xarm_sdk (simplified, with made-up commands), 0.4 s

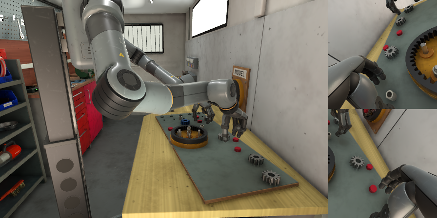R 489 -322 957, 0 0 -100, 97 26 0, 53, tips 17 12 124, 27 82 125, 6 82 125, -13 40 66. L 551 -37 917, 0 0 -100, -58 82 -1, 54, tips 16 -11 123, 27 -82 124, 6 -82 124, -13 -41 66. Base. Camera -20 -846 1278, 38 88 -29, 92 -40 -2
right.set_servo_cartesian([489.4, -321.6, 957.1, -179.9, 0.1, 104.9])
right.set_gripper_position(473)
right.move_thumb(16.9, 11.9, 123.8)
right.move_index(26.7, 81.6, 124.9)
right.move_middle(5.6, 81.9, 124.8)
right.move_ring(-13.1, 40.1, 66.5)
left.set_servo_cartesian([550.8, -36.6, 916.6, -179.7, -0.1, -144.9])
left.set_gripper_position(476)
left.move_thumb(16.4, -11.4, 123.1)
left.move_index(26.7, -81.8, 124.4)
left.move_middle(5.6, -81.6, 124.4)
left.move_ring(-13.1, -40.5, 66.1)
base.move(0.0, 0.0, 0.0)

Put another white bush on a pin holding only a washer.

right.set_servo_cartesian([488.9, -321.6, 957.1, -179.9, 0.0, 105.0])
right.move_thumb(17.0, 11.6, 123.8)
right.move_index(26.3, 81.8, 124.9)
right.move_ring(-13.3, 40.2, 65.7)
left.set_servo_cartesian([553.0, -34.9, 907.8, -179.7, 0.1, -144.8])
left.set_gripper_position(480)
left.move_thumb(16.5, -11.5, 123.1)
left.move_index(26.3, -82.7, 124.8)
left.move_middle(5.6, -81.7, 124.4)
left.move_ring(-13.3, -40.6, 65.7)
